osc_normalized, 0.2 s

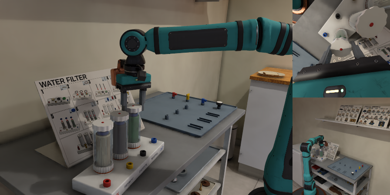R 514 234 176, 0 0 -100, 38 92 0, 57. Camera 10 891 461, 54 -79 -28, -82 -57 4

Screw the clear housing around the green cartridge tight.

[-0.001, -0.002, -0.002, -0.001, -0.001, -0.603, 0.10]
